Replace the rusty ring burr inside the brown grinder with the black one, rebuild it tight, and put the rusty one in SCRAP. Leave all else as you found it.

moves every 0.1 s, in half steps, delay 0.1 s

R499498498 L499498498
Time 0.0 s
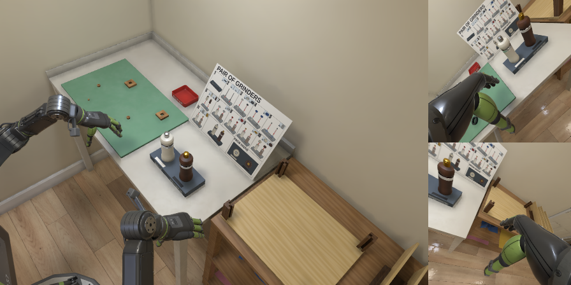C551 R488729350500600501588500548096t515488623i521606624m504606625r487607622l472604602e467714269 L411742447500600501412500452096t515512623i521394624m504394625r487393622l472396602e330740440

E489507
E464524
R500498496 E434544
E413558
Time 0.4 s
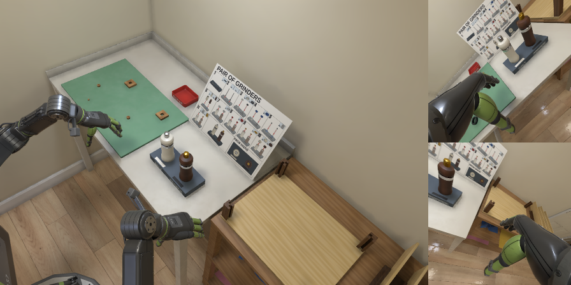C551 R488729350500600500588500548096t515488623i521606624m504606625r487607622l472604602e467714269 L411742447500600501412500452096t515512623i521394624m504394625r487393622l472396602e330740440

E413558
E436543
hold
hold
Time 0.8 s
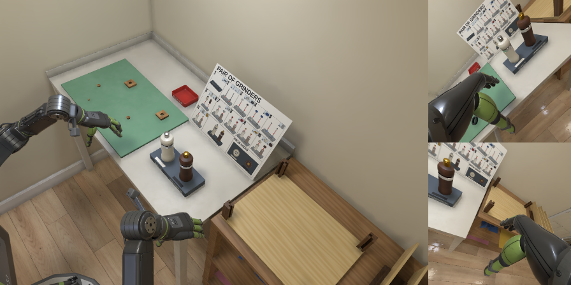C551 R488729350500600501588500548096t515488623i521606624m504606625r487607622l472604602e467714269 L411742447500600501412500452096t515512623i521394624m504394625r487393622l472396602e330740440

hold
hold
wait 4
Li501500500r500513502l500503502
Li502500500m501500500r501546492l502524507
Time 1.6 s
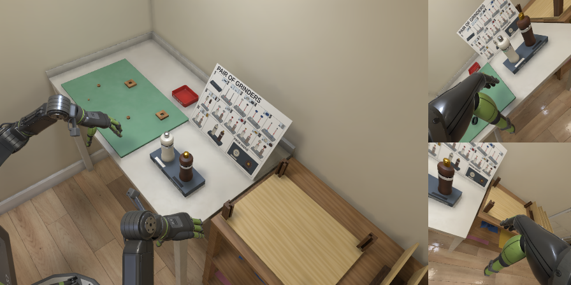C551 R488729350500600501588500548096t515488623i521606624m504606625r487607622l472604602e467714269 L411742447500600501412500452096t515512623i521394624m504394625r487394622l472396602e330740440

Li502500500m502500500r502560468l506556494
Lr502547450l507559464
Lr502518458l504535454
Lr501503478l501506469
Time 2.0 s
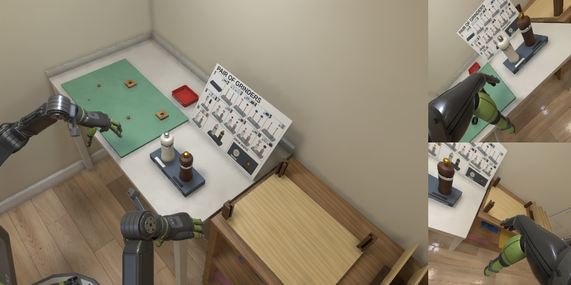C551 R488729350500600501588500548096t515488623i521606624m504606625r487607622l472604602e467714269 L411742447500600501412500452096t515512623i523394624m506394625r490460581l479461582e330740440

Ll500499487
Ll500499496
Lr500500498
Ri501500500r500487501l500497502 Ll501500499
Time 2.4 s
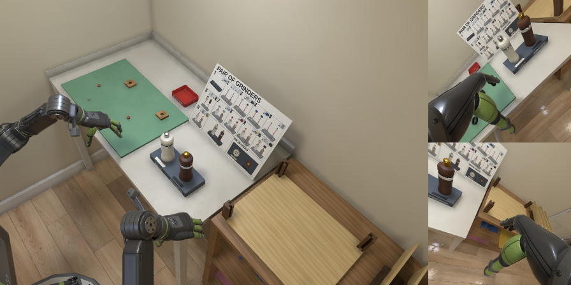C551 R488729350500600501588500548096t515488623i521606624m504606625r487607622l472604602e467714269 L411742447500600501412500452096t515512623i523394624m506394625r490460568l478461561e330740440

Ri502500500m501500500r500460494l502476507
Ri502500500m502500500r502440468l506444494
Rm502500500r503452451l507441464
Rr502479456l504465454
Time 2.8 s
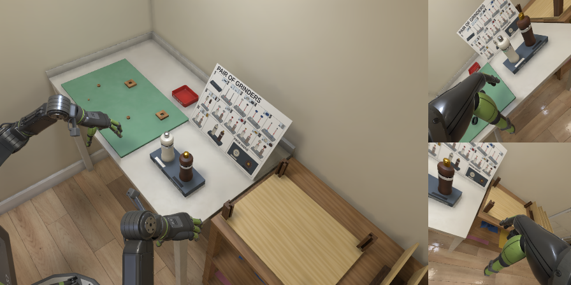C551 R488729350500600501588500548096t515488623i523605624m505606625r488550601l476558604e467714269 L411742447500600501412500452096t515512623i523394624m506394625r490460566l479461560e330740440

Rr501496477l501494469
Rl500501487
Rl500501496
Rr500500499 B504498502
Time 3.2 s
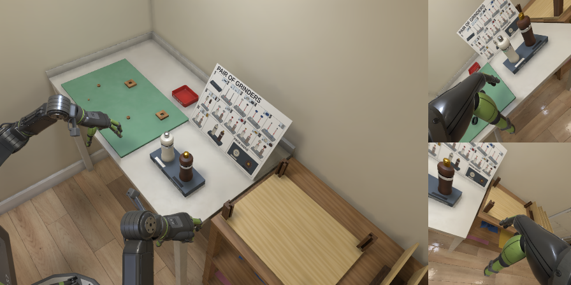C551 R488729350500600501588500548096t515488623i523606624m506606625r490540567l478539561e467714269 L411742447500600501412500452096t515512623i523394624m506394625r490460566l479461560e330740440

Rl501500499 B513494508
L502498497 B525490515
B536485521
B545481526
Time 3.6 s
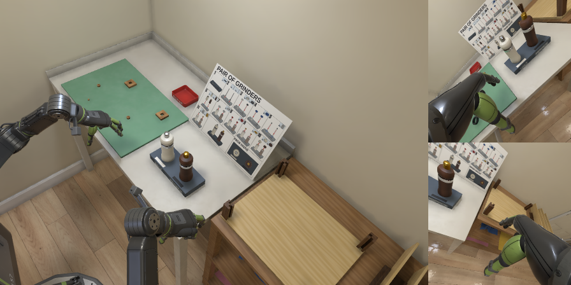C551 R493728354501600501586499550096t515488623i523605624m506606625r490540567l479539560e478714274 L413741449501600501414501450096t515512623i523394624m506394625r490460566l479461560e336740440

B552479531
B556478533
B556477533
B554478531
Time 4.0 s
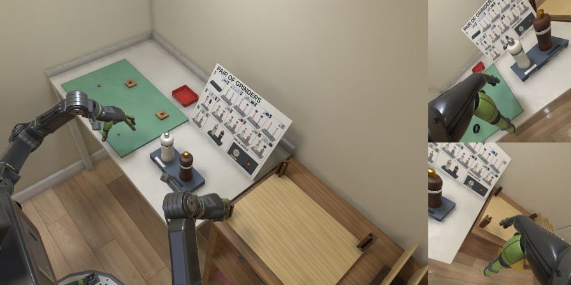C551 R514729371500600501582500558096t515488623i523605624m506606625r490540567l479539560e506714290 L426742458500600501419500442096t515512623i523394624m506394625r490460566l479461560e348740441

B549480529
B541483524
B531487519
B520492512
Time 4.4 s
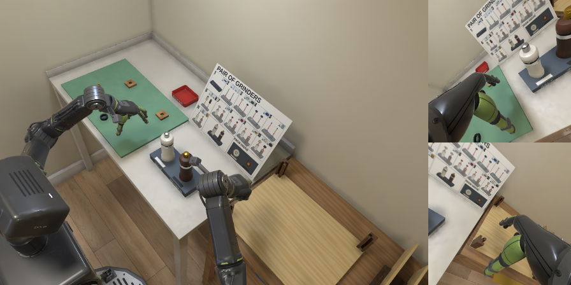C551 R531730386500600500577500564096t515488623i523606624m506606625r490540567l479539560e527714303 L436742466500600501423500436096t515512623i523394624m506394625r490460566l479461560e358740443

B509497505
hold
hold
hold
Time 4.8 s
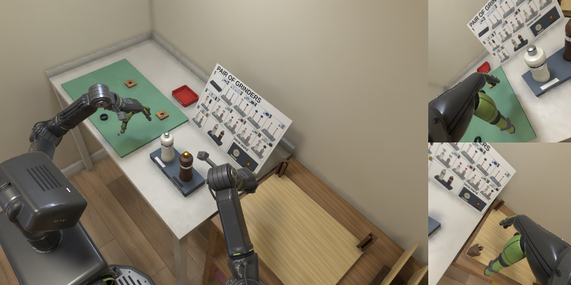C551 R532729389500600501576500565096t515488623i523606624m506606625r490540567l479539560e529714305 L436741467500600501424500435096t515512623i523394624m506394625r490460566l479461560e359740444

hold
hold
hold
hold
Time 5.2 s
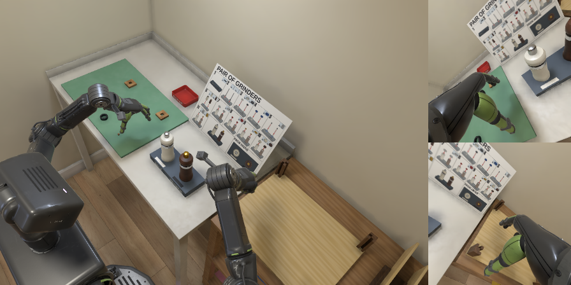C551 R533729389500600500576500565096t515488623i523606624m506606625r490540567l479539560e529714305 L437742468500600500424500435096t515512623i523394624m506394625r490460566l479461560e360740444

hold
hold
R493500504506498506500t500505501i500493501m500494500 L510476490t500495501i500507501m500506500e515486510
R486502511512498513500t500512501i500485501m500488500 L522452482t500488501i500515501m500512500e525462520
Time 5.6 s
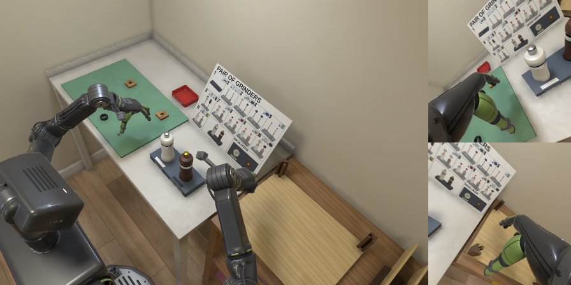C551 R532729389500600501576500565096t515488623i523605624m506606625r490540567l479539560e529714305 L437741467500600500424500434096t515512623i523395624m506394625r490460566l479461560e360739444

R480504517519496520500t500512501i500486501m500488500 L534428472t500488501i500514501m500512500e536440529
R474506522525496523500t500512500i501491500m500488500 L543416467500502500500t500487500i501511500m500512500e548430529
R471508525526496525500t500505500m500495500 L552420459500510500500t500488500i501511500m500512500e555428525
R470506526526494527500t500505500m500495500 L559432454500518500500t500488500i500510500m500512500e549434519
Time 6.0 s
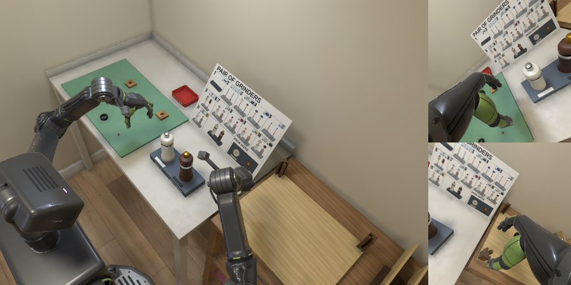C551 R527730395485598516574501568071t515503624i524589626m506590625r490540567l479539560e529720304 L445726462500600500423500436070t515496624i524413626m506410625r490460566l479461560e370725450

R470508526526494527500t500507500i500497500r500501499l500500499 L559458454500528500500t500488500i500511500m500512500e549460511
R470506526526496527500t500501500i499500500m500499500 L556480454500534500500t500489500i500510500m500512500
R468506528528496526500t500499500m500499500 L556492454499538499500t500491500i500506500m500505500
R468508528528494526500t500498500i500501500 L556492457500538497500t500498500i500503500m500504500
